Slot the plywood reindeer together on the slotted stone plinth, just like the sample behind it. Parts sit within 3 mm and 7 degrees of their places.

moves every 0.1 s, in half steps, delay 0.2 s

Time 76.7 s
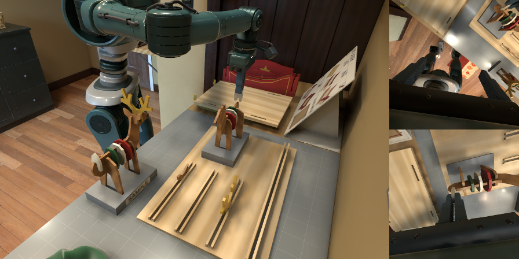C533 R537585436500600499455499411005e486528380 L495543475500600499491499400110e497474549

R498520499
R500520500
R500522500
R500522500
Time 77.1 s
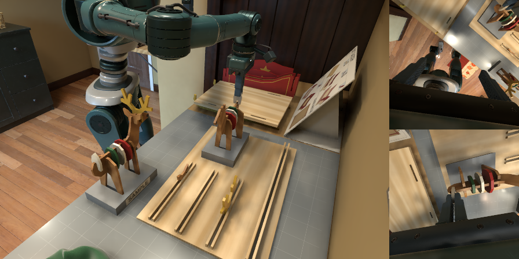C533 R537588436500600499455499411005e486529380 L495543475500600499491499400110e497474549

R500522500
R500516500
R500510500
hold
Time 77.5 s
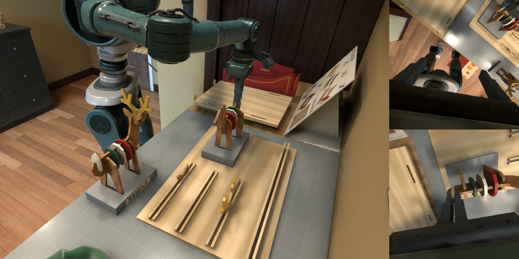C533 R537593436500600499455499411005e486531380 L495543475500600499491499400110e497474549

hold
R500502500500500500510
R500502500500500500507
hold
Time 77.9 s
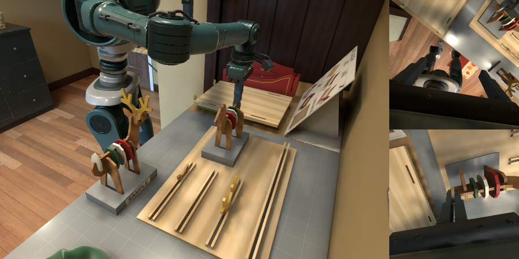C533 R537594436500600499455499411005e486531380 L495543475500600499491499400110e497474549

hold
R500490500
R500472500
R495452493500506500500
R482438478500516500500
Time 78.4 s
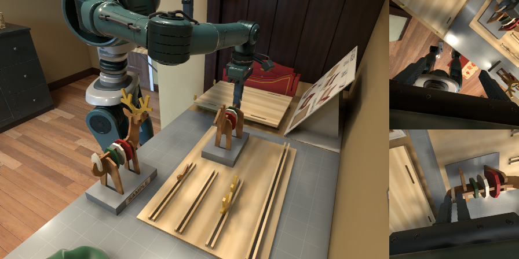C533 R537594436500600499455499411012e486531380 L495543475500600499491499400110e497474549

R469438460500528500500
R456454446499534502500e446478457
R447472437499538502500e434484453
R444484434499540502500
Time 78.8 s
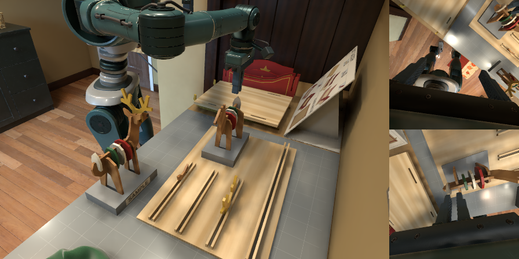C533 R534582432501600499445499416012e482527376 L495543475500600499491499400110e497474549

R443488431500540500500
R443488431502538501500
R443490431502538501500
R445492432499540502500
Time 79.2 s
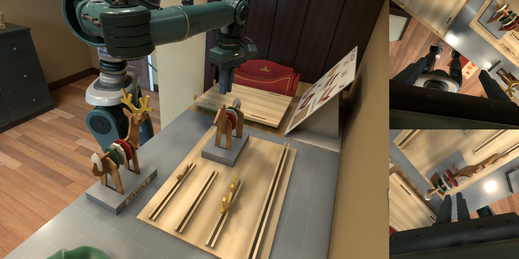C533 R522578418500600499424499435012e467525366 L495543475500600499491499400110e497474549

R445496432499540502500
R445502432499538502500
R445514432500538500514
R448526435500538500500
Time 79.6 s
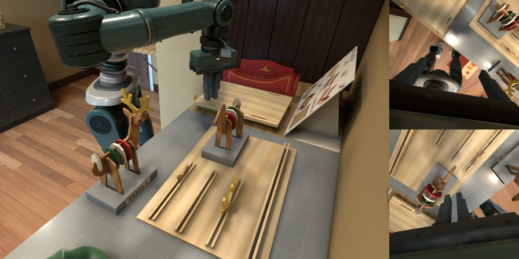C533 R510576403500600499409500459012e448527360 L495543475500600499491499400110e497474549

R452540440499540502500
R457554447499540502500
R464566455500538500500
R470574462500538500500
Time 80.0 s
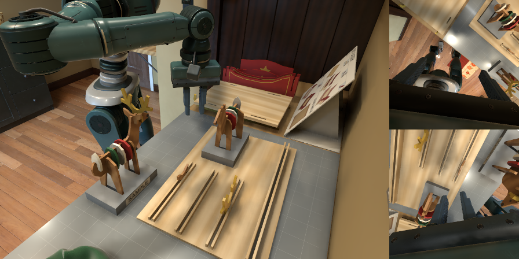C533 R500580391500600500402500482026e430529358 L495543475500600499491499400110e497474549

R474580471500540500500
R481582479500540500500
R488584485500538500500
R492586489500538500500
